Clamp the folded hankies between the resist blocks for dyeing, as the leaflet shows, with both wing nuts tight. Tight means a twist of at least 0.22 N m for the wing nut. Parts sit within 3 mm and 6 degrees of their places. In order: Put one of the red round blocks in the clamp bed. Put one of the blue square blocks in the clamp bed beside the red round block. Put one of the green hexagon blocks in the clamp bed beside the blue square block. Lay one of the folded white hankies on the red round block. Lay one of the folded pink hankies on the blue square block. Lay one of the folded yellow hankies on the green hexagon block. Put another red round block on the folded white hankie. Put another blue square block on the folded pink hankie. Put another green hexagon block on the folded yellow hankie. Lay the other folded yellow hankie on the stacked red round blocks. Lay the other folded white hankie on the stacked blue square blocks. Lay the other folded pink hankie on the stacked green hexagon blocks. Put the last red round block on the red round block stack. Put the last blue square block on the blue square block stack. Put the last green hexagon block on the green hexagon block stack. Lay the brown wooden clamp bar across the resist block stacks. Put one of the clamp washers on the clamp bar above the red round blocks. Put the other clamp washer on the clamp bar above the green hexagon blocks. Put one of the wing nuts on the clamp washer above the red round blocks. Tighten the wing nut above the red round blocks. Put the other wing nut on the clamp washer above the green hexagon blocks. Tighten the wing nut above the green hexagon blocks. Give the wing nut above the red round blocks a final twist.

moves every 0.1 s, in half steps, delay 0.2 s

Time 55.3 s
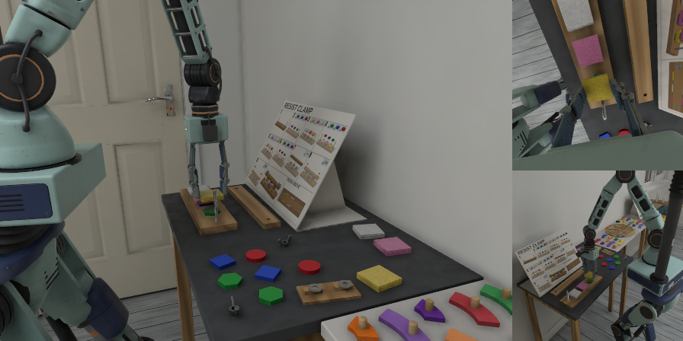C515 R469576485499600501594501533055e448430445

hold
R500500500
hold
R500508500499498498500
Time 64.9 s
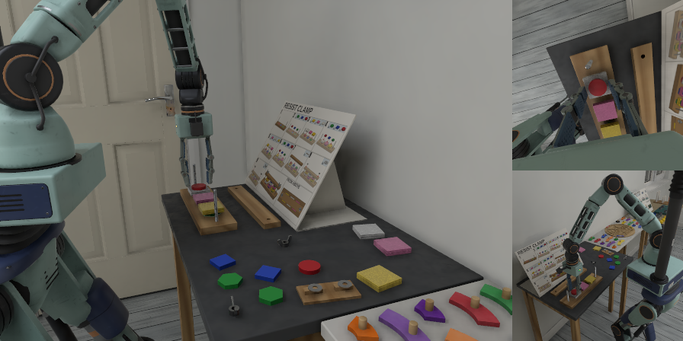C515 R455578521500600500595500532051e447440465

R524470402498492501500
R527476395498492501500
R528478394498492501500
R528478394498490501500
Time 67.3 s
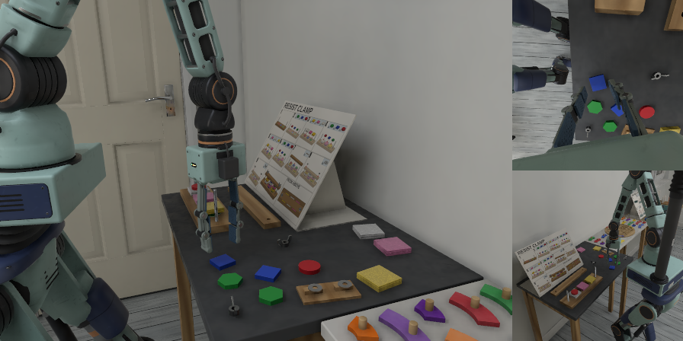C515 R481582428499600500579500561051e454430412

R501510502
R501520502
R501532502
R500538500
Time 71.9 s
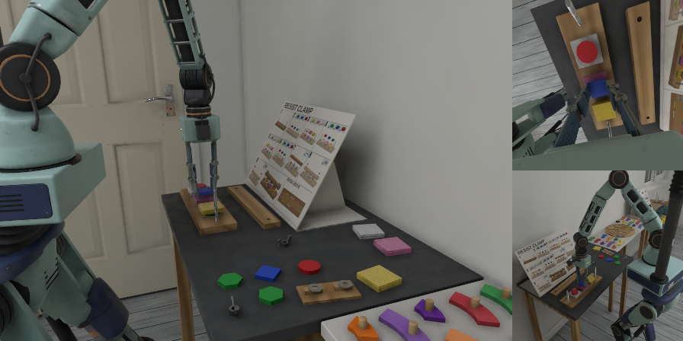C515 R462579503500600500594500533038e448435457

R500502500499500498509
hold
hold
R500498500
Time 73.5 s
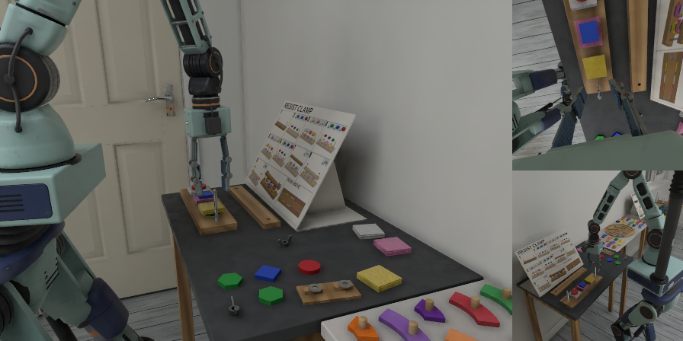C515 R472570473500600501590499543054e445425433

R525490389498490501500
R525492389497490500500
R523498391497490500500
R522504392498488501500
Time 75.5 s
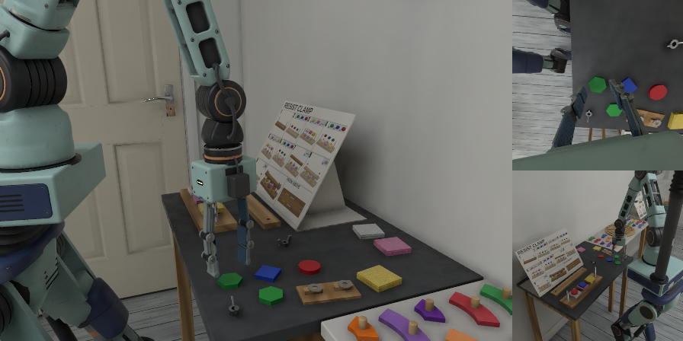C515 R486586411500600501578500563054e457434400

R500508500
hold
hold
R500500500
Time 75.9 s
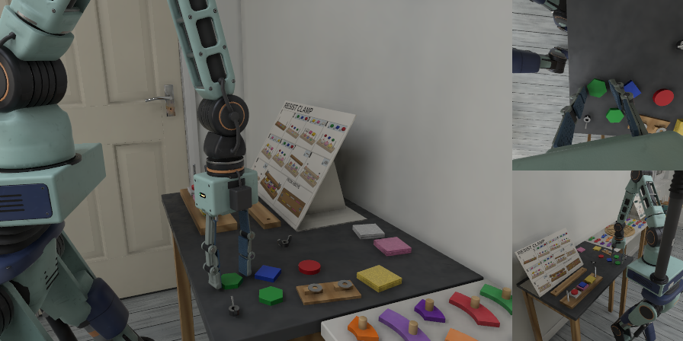C515 R486590411499600500577501564054e461437401

R500500500500500500480
hold
hold
hold
hold
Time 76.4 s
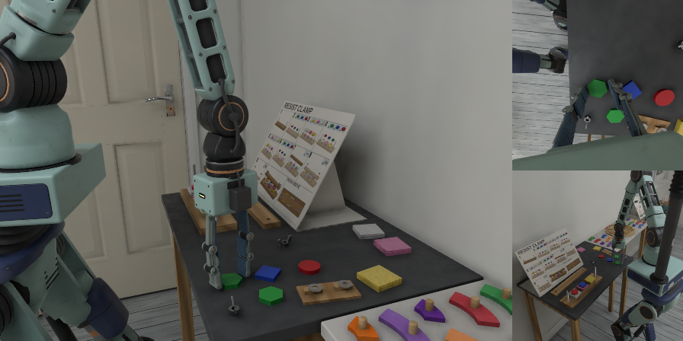C515 R486591410499600500577501564045e461437401

hold
R500494500500500500493
R500484500500500500504
R497468510500502500500
R493452525502504499500
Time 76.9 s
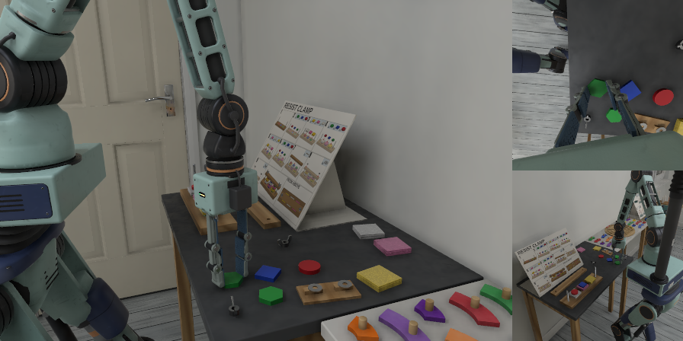C515 R486590411499600500577501564039e461436401

R487446547500506500500
R484450572500508500500
R481458589501510502500
R480462594501512502500
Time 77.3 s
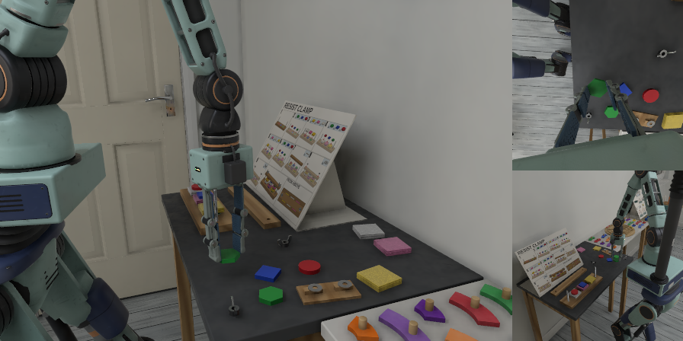C515 R484579418500600500579500561039e453430403

R479464596501512502500
R478464594500510500500
R479464596502510499500
R479464596503510500500
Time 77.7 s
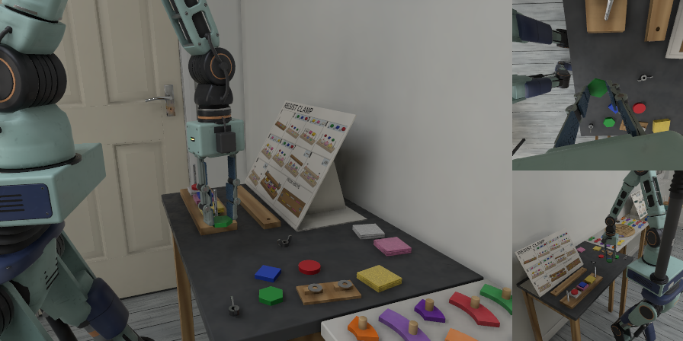C515 R480571438500600499584501554039e445424414

R478464594501510502500
R479462596501510502500
R480466597503510500500
R480470597503510500500
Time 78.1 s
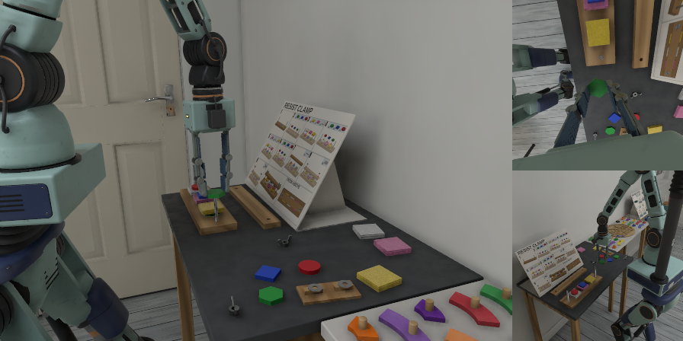C515 R475563459500600499588500547039e439421423

R480494590501512502500
R481530582500512500500
R487560560502510499500
R494574532502508499500
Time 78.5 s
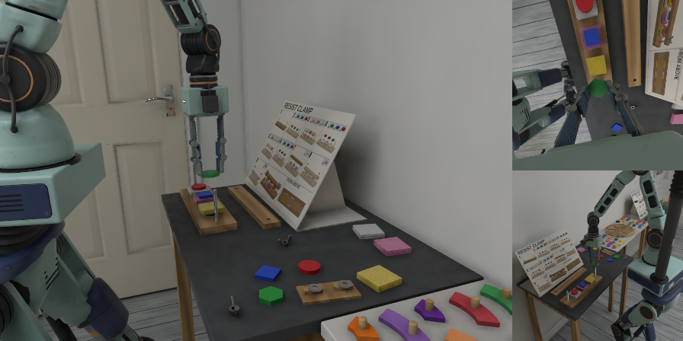C515 R470559479500600499592501539039e437421431

R498566511503506500500
R501544502503504500500
R500524497
hold
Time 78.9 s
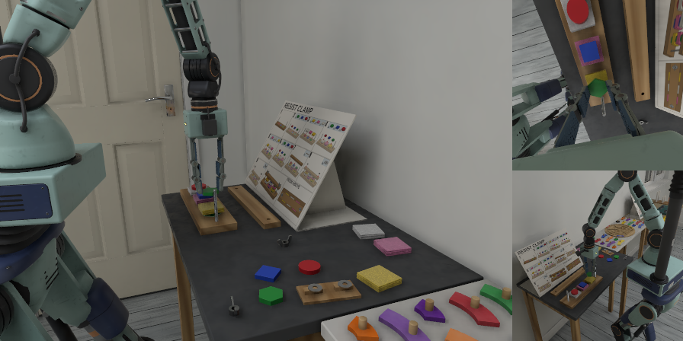C515 R468573485499600500594501534039e447429442

R500502500
hold
hold
R500508500500502500500
R500518500
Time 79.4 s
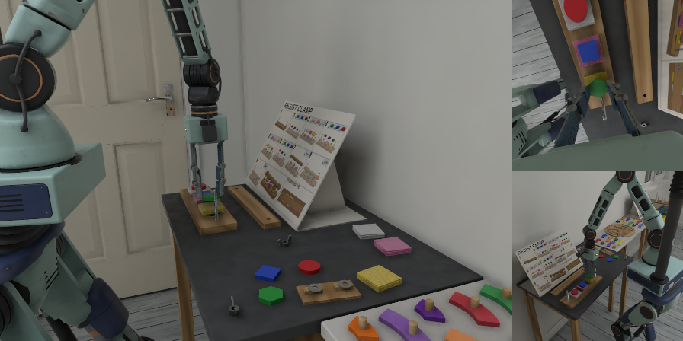C515 R468575485500600500594500534039e449430443

R500524500
R500522500
R500514500
R501506502500500500514
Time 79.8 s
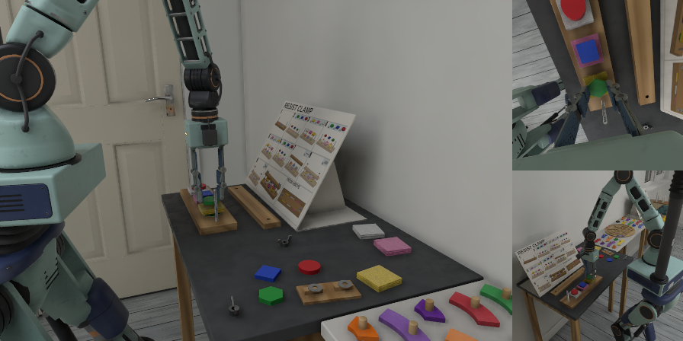C515 R468579485499600500594501533039e451432445

R500502500500500500509
hold
hold
R500498500
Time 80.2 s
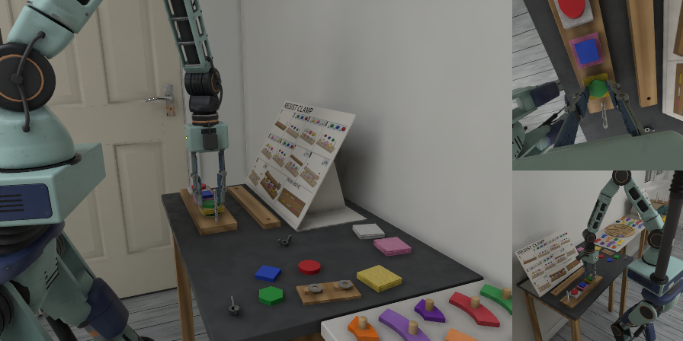C515 R469581485499600500594500533046e452433447

R500488500
R500472500500500500517
R503446498
R510426490500498500500
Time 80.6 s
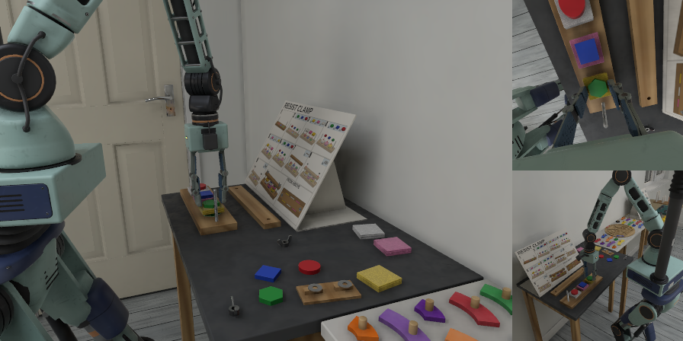C515 R469580485499600500594500533049e451432446

R530424473500496500500
R548438454500496500500
R567468440
R576498431498496501500
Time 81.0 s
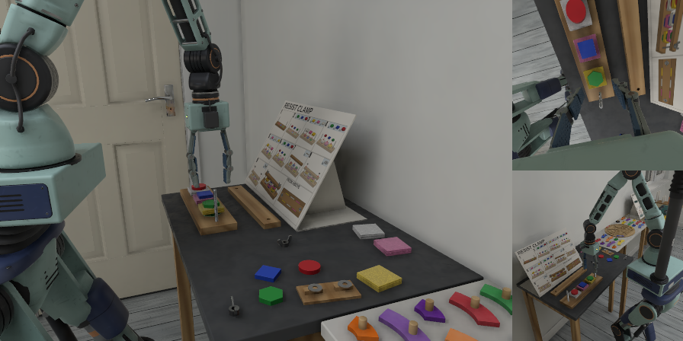C515 R471566482500600500594500534066e444425436

R580514426498496501500
R581518428500496500500
R580520426
R578520427499496498500
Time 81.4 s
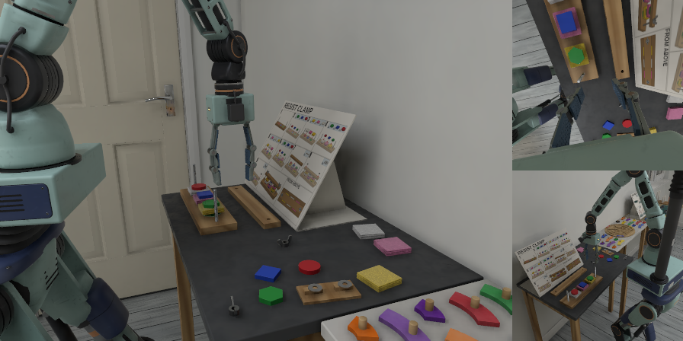C515 R487563469499600500593500537066e448426427

R578520430499496498500
R579520429499496498500
R579520429500496500500
R578518427500496500500
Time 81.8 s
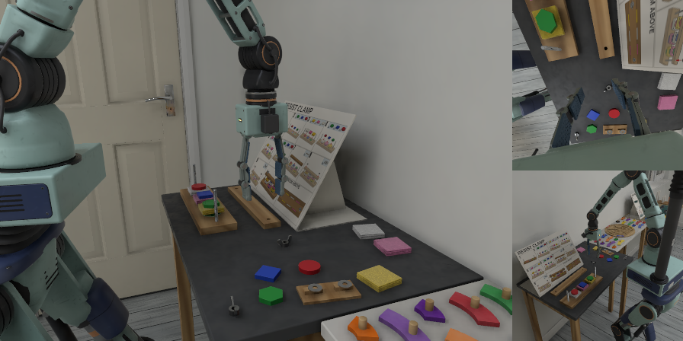C515 R505567453499600501592500540066e457431419

R578518427
R578518430499496498500
R578520430
R579520429500496497500
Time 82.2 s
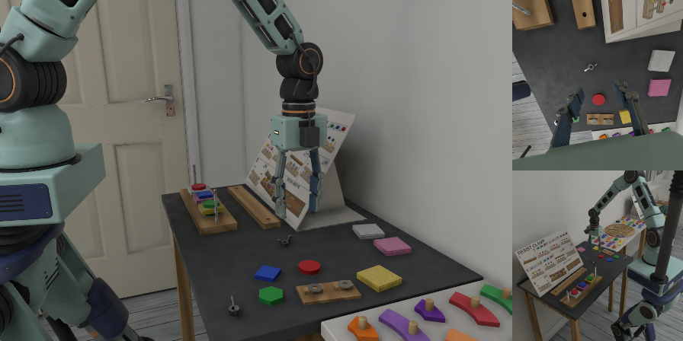C515 R522571438499600501591501542066e466440410

R579520429500496497500
R579520429
R572522436499496498500
R560524443
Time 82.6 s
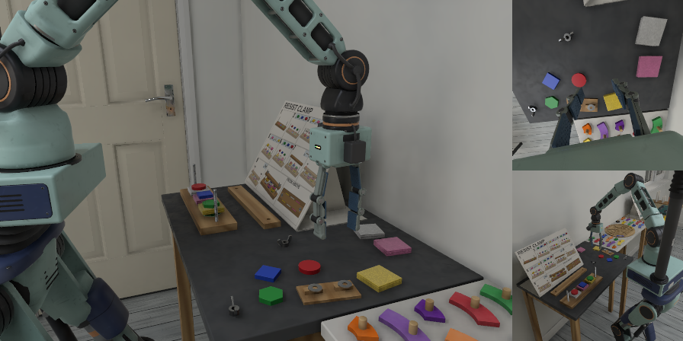C515 R539576422499600501589500545066e474451401

R540524463
R521520482
R508512494
hold
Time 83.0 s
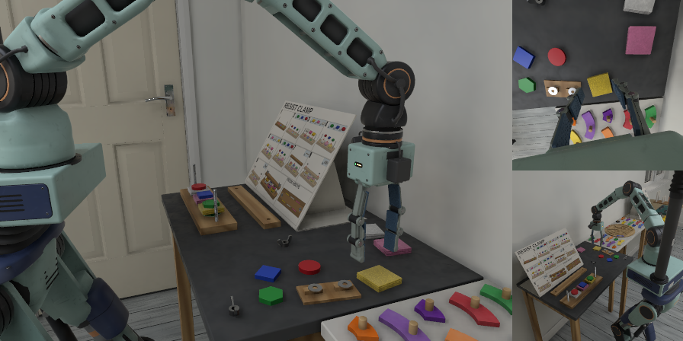C515 R552581411499600501588501547066e480462397

R500500500
hold
hold
R500508500500498500500
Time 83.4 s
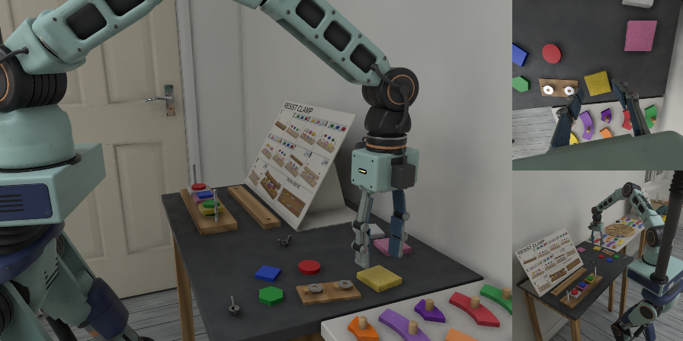C515 R553582410500600501588500547066e481464397

R502518499
R502532499
R501538502
R501532502
R500518500
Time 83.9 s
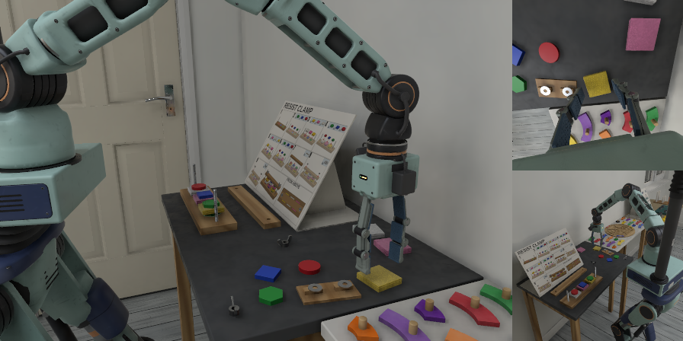C515 R553586410500600501588500547066e482466396

R500508500
R500504500
hold
R500500500500498500484
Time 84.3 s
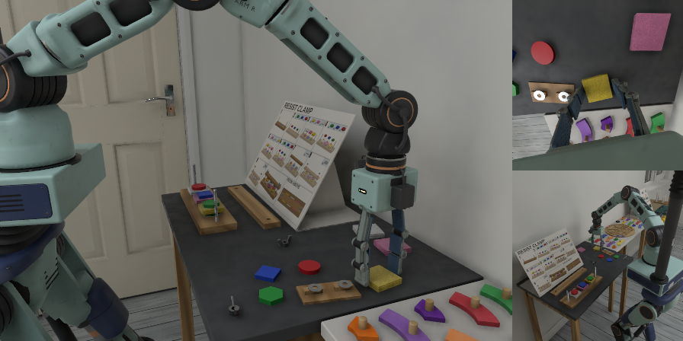C515 R553591410499600501588500547066e483469397

hold
R500500500500500500500
hold
R500498500
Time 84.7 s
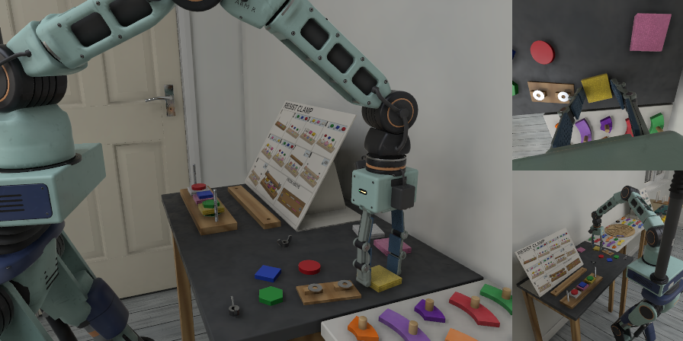C515 R553591410499600501588500548056e483469397

R500488500500500500493
R497474502500500500504
R483462518
R467458537500502500500
